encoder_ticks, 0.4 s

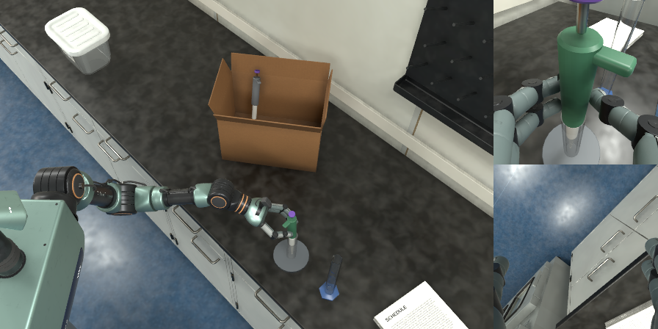R joints 58 0 58 0 -116 -90, 658 -238 263, 0 0 -100, 0 100 0, 126, tips 0 -75 146, 12 74 147, -12 74 147. L joints 7 25 98 41 -41 73, 657 310 204, 88 -23 -42, -26 -97 -1, 24, tips 0 21 146, 12 -20 147, -12 -20 147. Torso joints 787. Camera 606 -417 1594, -5 57 -82, 100 4 -4
2703,2048,2710,2047,732,1024,126,0,-75,146,12,74,147,-12,74,147,2129,2329,3168,2515,1581,2877,24,0,21,146,12,-20,147,-12,-20,147,787

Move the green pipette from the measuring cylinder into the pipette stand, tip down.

2704,2048,2707,2047,733,1023,126,0,-75,146,12,74,147,-12,74,147,2049,2474,3309,2523,1565,3036,44,0,34,146,12,-33,147,-12,-33,147,787
